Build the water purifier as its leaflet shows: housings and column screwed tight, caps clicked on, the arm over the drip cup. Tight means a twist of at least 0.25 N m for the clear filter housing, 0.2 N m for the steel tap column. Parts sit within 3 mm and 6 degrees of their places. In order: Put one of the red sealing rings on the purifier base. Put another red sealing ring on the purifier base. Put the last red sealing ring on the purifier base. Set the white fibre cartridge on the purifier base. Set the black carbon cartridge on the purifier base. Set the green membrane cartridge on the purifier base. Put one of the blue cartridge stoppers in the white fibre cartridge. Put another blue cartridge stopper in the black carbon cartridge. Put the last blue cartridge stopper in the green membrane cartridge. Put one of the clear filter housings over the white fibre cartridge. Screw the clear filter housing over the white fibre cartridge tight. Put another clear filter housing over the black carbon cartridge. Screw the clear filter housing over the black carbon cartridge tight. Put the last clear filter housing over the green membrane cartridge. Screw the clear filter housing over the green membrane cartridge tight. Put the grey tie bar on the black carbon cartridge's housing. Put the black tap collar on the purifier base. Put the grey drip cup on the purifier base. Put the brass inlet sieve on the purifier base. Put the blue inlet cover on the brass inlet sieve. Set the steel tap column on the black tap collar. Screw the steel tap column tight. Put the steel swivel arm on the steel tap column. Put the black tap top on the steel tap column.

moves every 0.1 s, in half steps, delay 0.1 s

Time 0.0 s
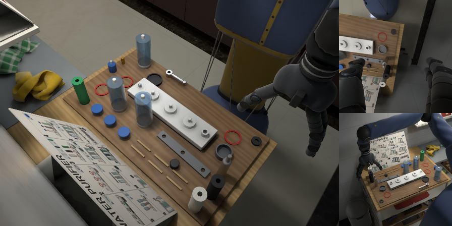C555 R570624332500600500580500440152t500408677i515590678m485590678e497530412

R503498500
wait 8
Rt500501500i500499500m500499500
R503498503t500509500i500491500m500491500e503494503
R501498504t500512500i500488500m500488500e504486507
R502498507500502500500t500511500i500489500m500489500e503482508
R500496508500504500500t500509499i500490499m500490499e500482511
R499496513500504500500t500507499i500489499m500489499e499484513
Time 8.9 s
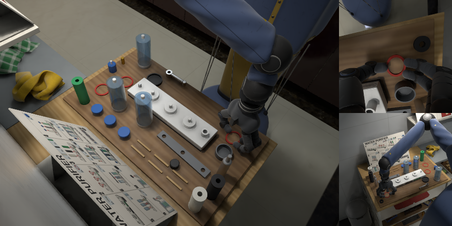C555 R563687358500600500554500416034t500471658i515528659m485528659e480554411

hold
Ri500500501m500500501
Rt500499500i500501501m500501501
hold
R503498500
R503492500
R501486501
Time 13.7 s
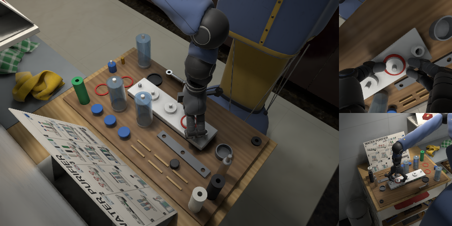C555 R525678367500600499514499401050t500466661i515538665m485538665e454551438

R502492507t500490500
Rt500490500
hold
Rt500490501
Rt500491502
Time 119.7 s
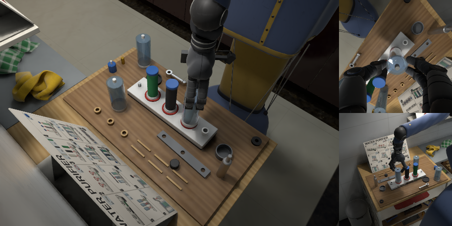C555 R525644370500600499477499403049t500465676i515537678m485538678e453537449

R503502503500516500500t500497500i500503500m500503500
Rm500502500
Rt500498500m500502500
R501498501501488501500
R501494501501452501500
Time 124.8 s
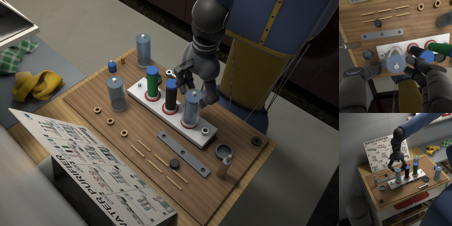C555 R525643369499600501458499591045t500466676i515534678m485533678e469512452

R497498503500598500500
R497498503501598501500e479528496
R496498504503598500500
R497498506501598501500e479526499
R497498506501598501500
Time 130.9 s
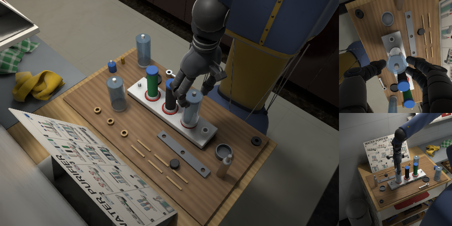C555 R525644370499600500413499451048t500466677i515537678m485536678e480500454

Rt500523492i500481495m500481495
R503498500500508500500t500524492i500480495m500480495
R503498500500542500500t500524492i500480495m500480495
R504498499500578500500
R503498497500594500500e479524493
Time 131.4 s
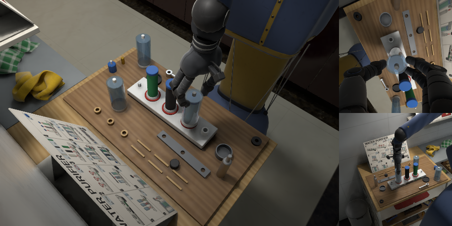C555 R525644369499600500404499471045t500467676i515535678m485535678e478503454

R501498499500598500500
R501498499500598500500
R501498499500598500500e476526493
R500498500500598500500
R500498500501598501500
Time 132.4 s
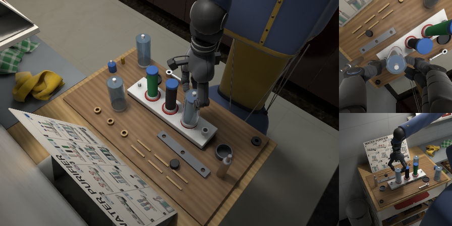C555 R525644369500600501498499600045t500466676i515534678m485534678e466516451

R499498504500598500500e477528500
R499498504500598500500
R500498506501598501500
R500498506503598500500e482526499
R500498506501596499500
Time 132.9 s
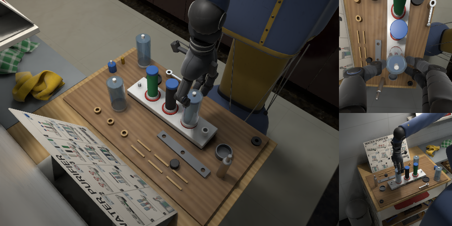C555 R524644369501600501579499562045t500466676i515534678m485534678e461523451

R502498507500596500500e480526500
R502498507501594501500
R502498507503594500500e486522497
R503498506501594499500
R504498507500592500500e487522499
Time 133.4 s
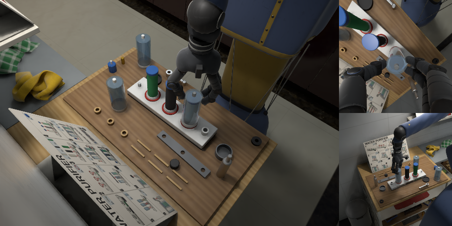C555 R524644369501600500597499476045t500467676i515535678m485535678e456529451

R504498507501592501500e489520497
R506498506503594500500e490520496
R506498506501594499500e489522497
R506498506500594500500e489522497
R506498503500592500500t500518494i500485496m500485496e491522494
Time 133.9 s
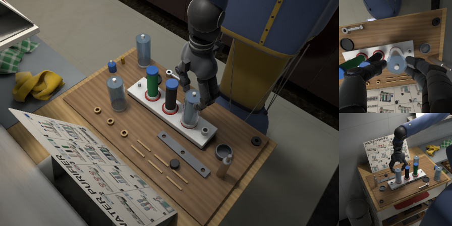C555 R525644370501600499543499410045t500467676i515535678m485535678e454533451

R506498503501592501500t500506499i500495499m500494499
R506498503503594500500t500499500i500501500m500501500e494520492
R506498500500570500500t500497500i500501500m500502500
R504500501500530500500t500496500i500502500m500502500
Rt500497500i500503500m500503500
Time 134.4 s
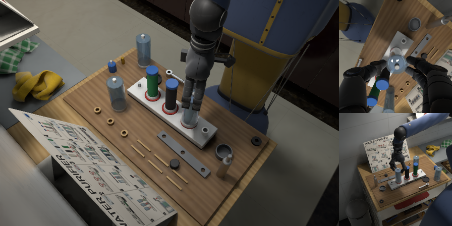C555 R525644370500600499470499404050t500465676i515537678m485537678e453537449

Ri500503500
R503498500m500502500
R503496500500476500500t500499500m500500499
R501494501500438500500t500498500i500499500m500499500e502488507
R501492501500412500500m500499500
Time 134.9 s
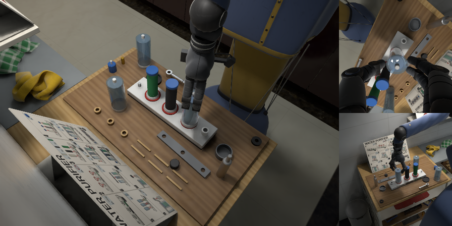C555 R525644370500600499491499400055t500462676i515540678m485539678e453536450

R501492501500406500500t500498500
R500492500499406501500e504484507
R500494500499406501500e507480507
R501496499500406500500
R501498499500408500500e507486504
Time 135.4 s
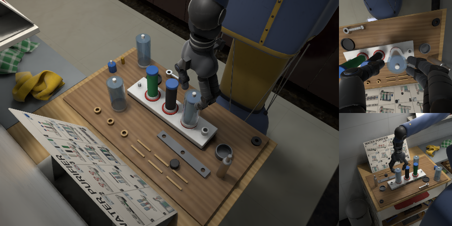C555 R524643370501600500572499431057t500460676i515539678m485539678e455531451

R501498499500408500500
R501498499500406500500e509482503
R501496499500406500500
R501496499500406500500
R503498500500406500500e513482501
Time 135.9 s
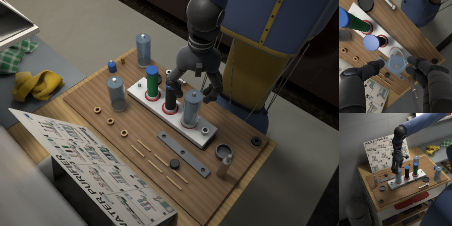C555 R524643370501600501599499512057t500460676i515539678m485539678e458526451

R504498499499404501500
R504498499499404501500e516478501
R504498499500402500500
R503498497500402500500e516478501
R503496497500402500500
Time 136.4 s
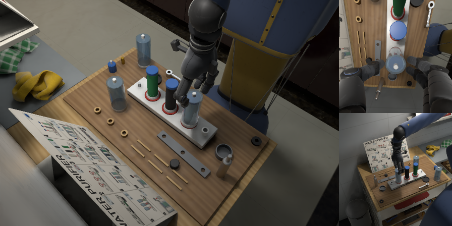C555 R524643369500600502551499586057t500460676i515539678m485539678e464519451

R506498500500402500500e517478503
R506498500499404499500
R506496500497404500500e516478504
R506496500499402501500
R506498500500402500500e520476502
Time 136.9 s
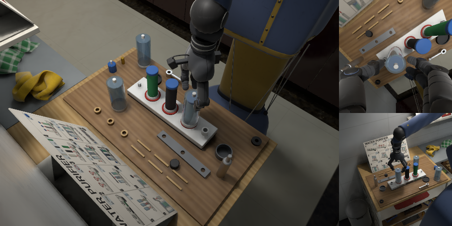C555 R525643369499600501462499592057t500460676i515539678m485539678e469512452

R506498500500402500500
R504496501500402500500
R506496503499404499500e517480505
R503498503499404499500
R503498503499402501500
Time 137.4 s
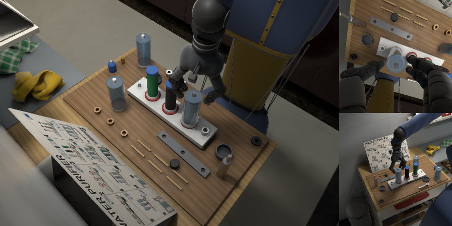C555 R525643369499600500403499525057t500460676i515539678m485539678e475505453

R504500504499402501500e520480502
R506502503500402500500t500505500i500495500m500495500
R503502503500402500500e518482504
R503504503500408500500i500495500m500495500
R503500503500440500500t500505500i500501500m500501500
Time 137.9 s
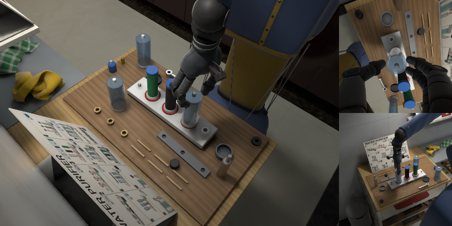C555 R525644370499600499421499439050t500464676i515537678m485536678e481499454

Rt500503499i500497499m500497499
R503500500500496500500t500512497i500489498m500489498
Rt500520494i500481496m500481496
Rt500523493i500479495m500480495
R504498501500506500500t500524492i500480495m500480495
R506498500500538500500i500480495
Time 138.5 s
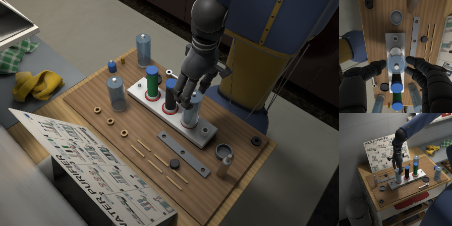C555 R525644370499600499427499431045t500466676i515535678m485534678e481499454

R504498499500574500500e481520493
R504498499500594500500
R503498497500600500500e474526492
R503498497500598500500
R501498499500598500500
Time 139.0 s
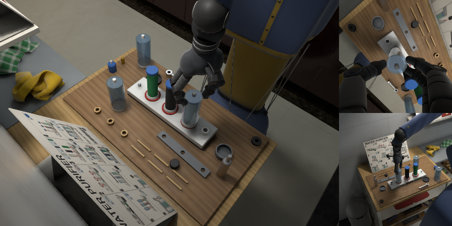C555 R525644369499600500400499499045t500467676i515535678m485534678e476505453

R501498499500598500500e477528495
R500498500500598500500
R500498500500598500500e477528495
R500498500500598500500
R499498501500598500500e477528495
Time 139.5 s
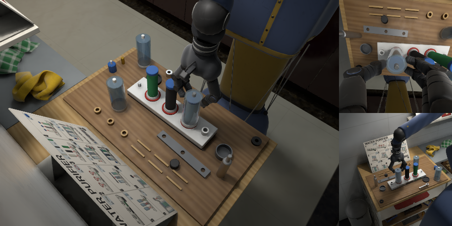C555 R525644369499600501439499579045t500466676i515534678m485534678e470512452

R499500501500598500500
R499498501500598500500e476530496
R497498503500598500500
R500500503500584500500e482524499
R500498503501558501500
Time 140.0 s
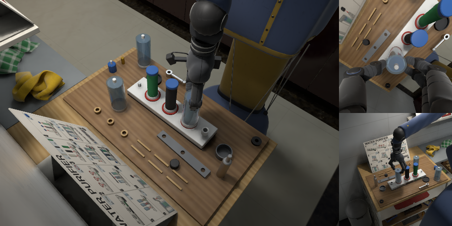C555 R525645369500600501525499597045t500466676i515534678m485534678e464518451

R500498503501540501500
R500500503500534500500
R499498504500534500500
R500498506500534500500
R501500504500534500500e494508500
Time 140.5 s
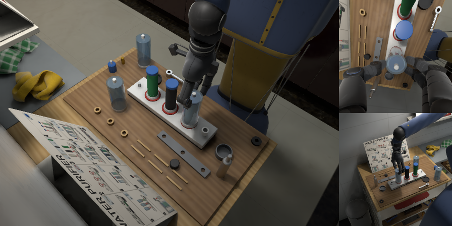C555 R524645369500600501560499580045t500466676i515534678m485534678e462521451

R501500504501534501500
R501498504501530501500
R503498500500490500500
hold
hold
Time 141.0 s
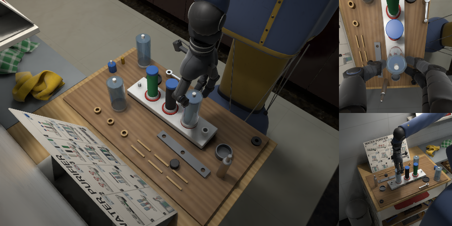C555 R524645369501600501569499573045t500466676i515534678m485534678e462522451

R503498503500498500500
hold
Rt500514497i500489498m500489498
Rt500501500i500499500m500499500
Rt500499500i500501500m500501500
Rt500498500i500503500m500503500
R503498500t500497500i500504500m500504500
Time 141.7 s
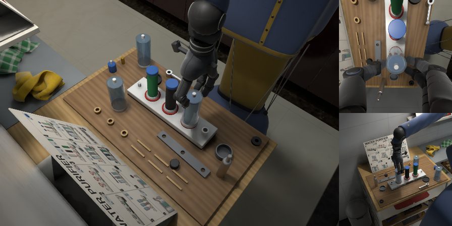C555 R524645369501600501569499573049t500464677i515536678m485535678e462522451

Rt500496500i500504500m500505500
Rt500495500
Rt500497500m500502500
hold
hold
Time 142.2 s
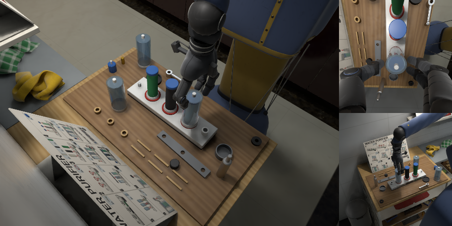C555 R524645369501600501568499573058t500459676i515540678m485540678e462522451

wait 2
R497488503500498500500t500497500i500503500m500503500
R486474506500492500500
R459448513499476501500m500502500
R430428524499460501500e487458574
R404434533500448500500e482460588
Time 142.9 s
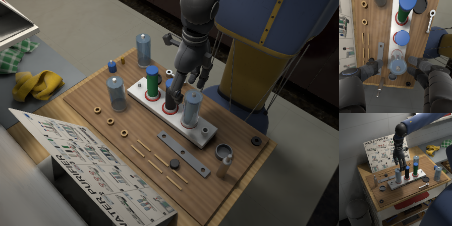C555 R515635372500600500554500584063t500456676i515542678m485542678e460516462

R392454537500440500500e476474585
R386478534500438503500e473490577
R386494534500438503500e473498568
R385512536500436503500e471506561
R387528536500438503500e470514554
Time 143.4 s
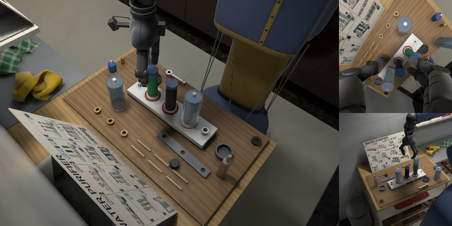C555 R484630381501600500499500600063t500456676i515542678m485542678e452512483

R394552534500442503500e450550543
R409566531500448503500e443568531
R438556521500466503500e461548518
R470532510500482503500e483522506
R494512503
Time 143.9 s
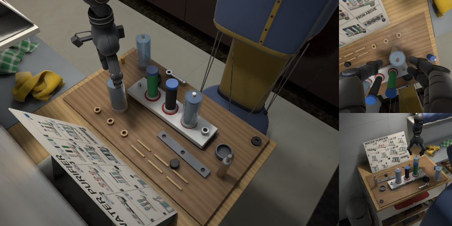C555 R463643388501600500461500592064t500456676i515542678m485542678e443523491

R501502501
R503498500499500501500
hold
hold
hold
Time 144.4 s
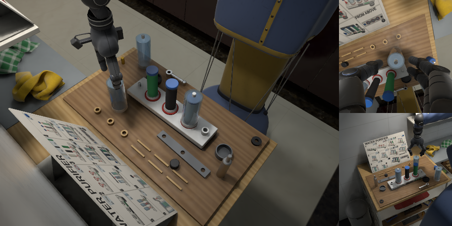C555 R462644388500600499460501592064t500456676i515542678m485542678e442523491

R503496500
hold
R503496500
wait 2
R504506501
R507518501503502500500
R509524503
